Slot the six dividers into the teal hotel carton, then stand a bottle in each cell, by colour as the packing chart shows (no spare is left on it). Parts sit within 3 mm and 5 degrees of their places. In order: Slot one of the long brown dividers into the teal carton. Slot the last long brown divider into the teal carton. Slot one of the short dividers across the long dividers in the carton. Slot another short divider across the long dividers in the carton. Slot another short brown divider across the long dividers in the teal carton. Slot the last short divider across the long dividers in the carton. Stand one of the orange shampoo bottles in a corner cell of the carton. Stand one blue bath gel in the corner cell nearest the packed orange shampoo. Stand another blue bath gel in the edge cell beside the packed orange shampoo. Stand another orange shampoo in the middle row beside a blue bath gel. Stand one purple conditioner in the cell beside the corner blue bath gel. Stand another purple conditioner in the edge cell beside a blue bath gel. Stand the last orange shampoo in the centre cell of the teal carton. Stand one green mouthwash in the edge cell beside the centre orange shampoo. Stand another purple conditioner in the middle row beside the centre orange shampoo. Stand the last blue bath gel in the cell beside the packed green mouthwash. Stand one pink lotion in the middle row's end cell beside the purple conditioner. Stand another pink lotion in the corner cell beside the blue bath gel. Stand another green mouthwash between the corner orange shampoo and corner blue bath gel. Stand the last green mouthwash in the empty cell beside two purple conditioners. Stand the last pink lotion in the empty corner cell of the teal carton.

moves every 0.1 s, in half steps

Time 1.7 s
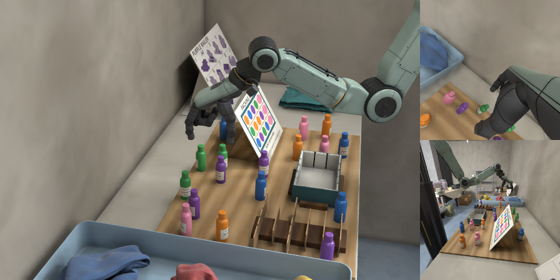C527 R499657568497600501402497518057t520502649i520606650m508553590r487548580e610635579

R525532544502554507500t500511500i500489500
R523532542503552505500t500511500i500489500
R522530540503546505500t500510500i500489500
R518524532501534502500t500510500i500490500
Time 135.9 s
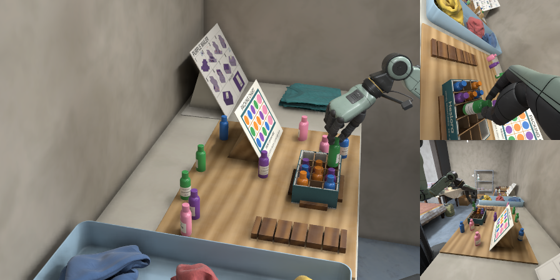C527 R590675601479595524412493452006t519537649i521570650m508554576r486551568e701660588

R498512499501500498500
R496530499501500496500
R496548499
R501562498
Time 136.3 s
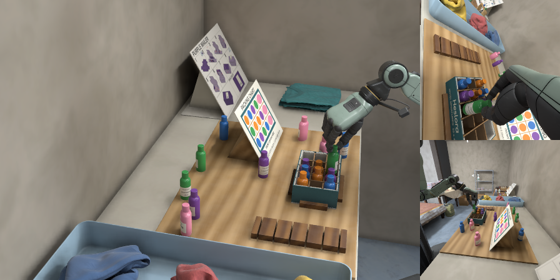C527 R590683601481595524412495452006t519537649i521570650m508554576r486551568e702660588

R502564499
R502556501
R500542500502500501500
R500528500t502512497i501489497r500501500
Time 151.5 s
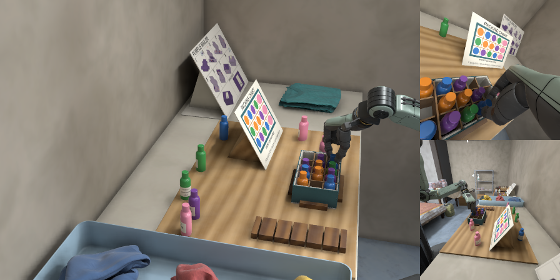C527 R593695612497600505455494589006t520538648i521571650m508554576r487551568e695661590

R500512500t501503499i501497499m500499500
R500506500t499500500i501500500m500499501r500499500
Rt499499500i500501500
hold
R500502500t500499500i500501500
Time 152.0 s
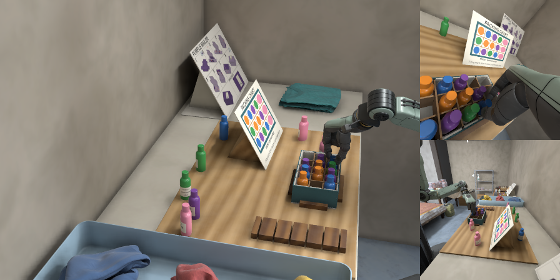C527 R593696612497600505455494589008t520536649i522573650m508553577r487551568e696661590

Rt500497500i500503500
Rt500493500i499509500m500500502r500499503
Rt500495500i499507500r500499506
Rt500498500i499504500m500498509r500499508
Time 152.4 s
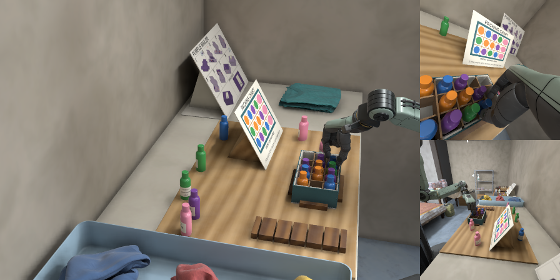C527 R593696612497600505455494589017t519530649i521580650m508553578r487550571e696661590

R500498500t500501500m500499509r500499507
R500484500m499500507r500499505
R499468504r500499503
R496458520500502500500m500501503r500500502
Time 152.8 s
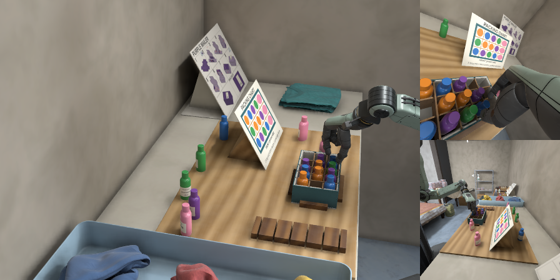C527 R593692612497600505455494589016t520531649i521581650m508552587r487548579e695661590

R494458542500506500500
R489468568500514500500
R485480589501520498500
R484490599501522498500
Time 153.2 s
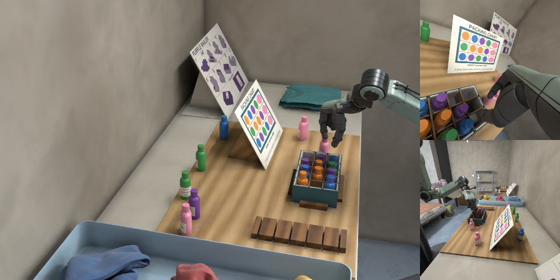C527 R591685626497600505463495593016t520531649i521581650m508553590r487548580e687661590

R483498603502524501500
R485502604502526501500
R485502602502524501500
R484502601502524499500
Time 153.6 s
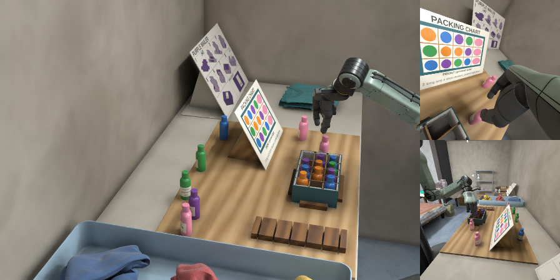C527 R587685648498600505481495598016t520531649i521581650m508553590r487548580e676659595

R483504603502524499500
R483504603502524501500
R484506601502524501500
R485508596502522501500
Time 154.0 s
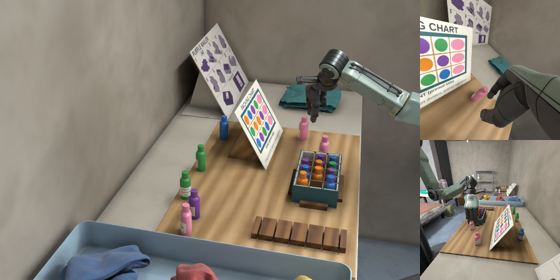C527 R584686671500600505499495600016t520531649i521581650m508553590r487548580e663656603

R487510584502516501500
R489512559502508501500
R494512536502504501500
R498508516
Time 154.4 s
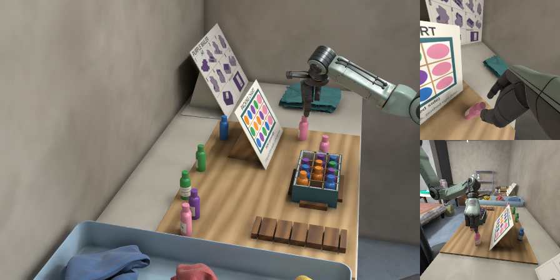C527 R582689685500600504507496600016t520531649i521581650m508553590r487548580e657653610

hold
hold
hold
R501516498500498500500
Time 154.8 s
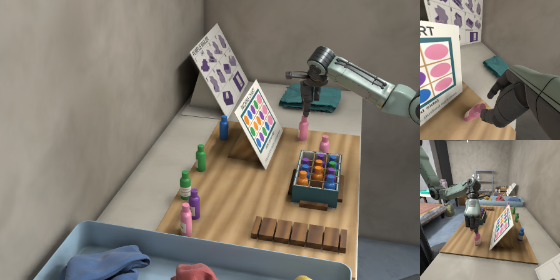C527 R582689685500600505507495600016t520531649i521581650m508553590r487548580e657652610

R501530498500496500500
R501534498502496501500
R500528500
R500516500
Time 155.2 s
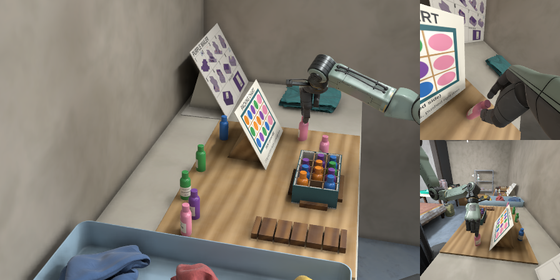C527 R582695685500600506504494600016t520531649i521581650m508553590r487548580e658653609

R500506500
hold
Rt500501500i500497500
Rt500505500i500494500
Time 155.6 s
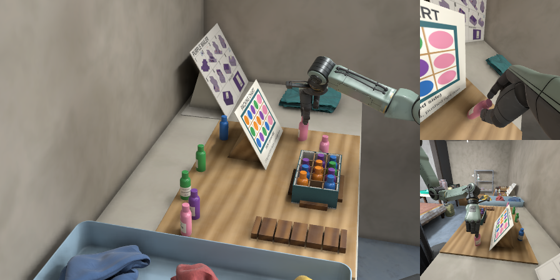C527 R582697685500600506504494600016t520531649i521581650m508553590r487548580e659653609

Ri500494500
Rt500504500i501494500
Rt500504500i501494500
Rt500504500i501494500
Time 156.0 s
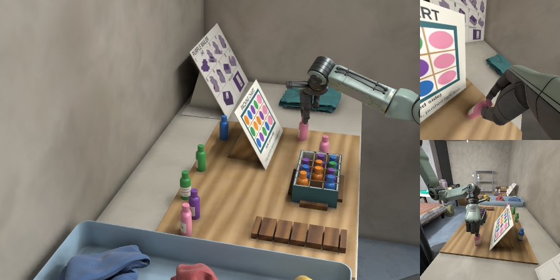C527 R582696685500600506504494600007t520536649i521573651m508553590r487548580e659653609

Rt500501500i500496499
Rt501506498i501492497m500500498r500500498
Rt501511497i502488496m500499496r500500496
Rt501513496i502488496
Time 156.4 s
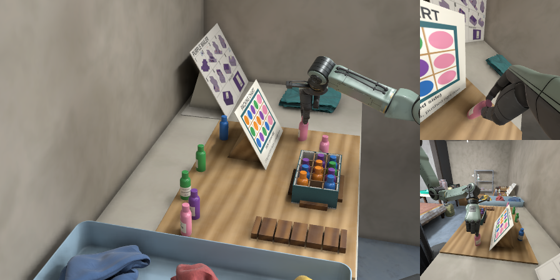C527 R582696685500600506504494600006t520537649i521571650m508553588r487549577e659653609

R500496500t501514496i502488496m500500496r500500496
R500484500m500500496r500500497
R501468498i502487496m500500496r500500497
R500444494500498500500m500500496r500501497
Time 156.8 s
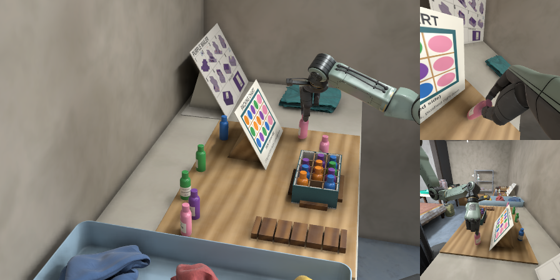C527 R582693685500600506504494600005t519537648i522571650m508552583r487549573e658653609

R501424488498496499500
R502418471498490499500m500500496r500501497
R504422451500484500500
R506438429501482498500t503513497m500501497r500501497
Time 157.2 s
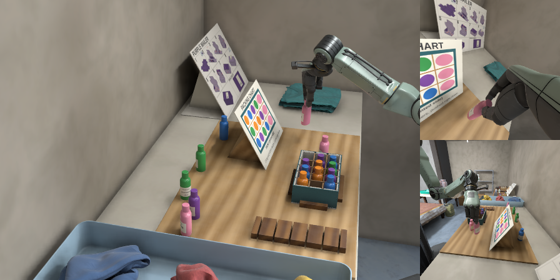C527 R582676679499600506497494600005t519537648i522571650m508553578r487550569e658653608

R506458412501484498500
R507478404498484499500
R508490400498482499500
R508496400498482499500
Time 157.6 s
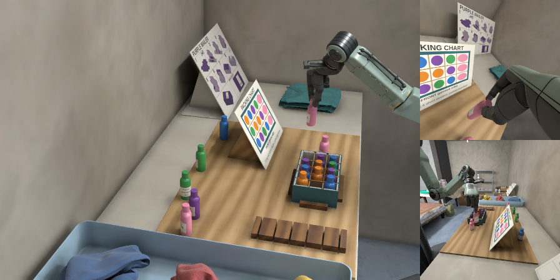C527 R584670659499600506484494599006t520537649i522571650m508554576r487551568e664656600

R508498400498482499500
R508502400498482499500
R508508400499482498500
R507514409499486498500
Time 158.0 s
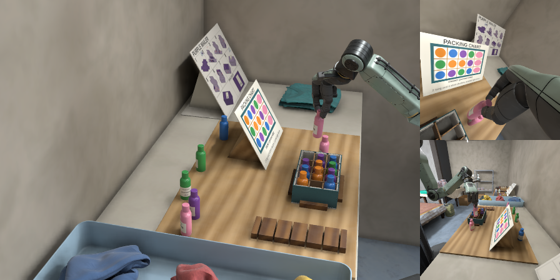C527 R585670637498600506471494596006t520537649i522571650m508554576r487551568e672659593

R506518421498490499500
R505522447498494499500
R502522471498496499500
R501516490
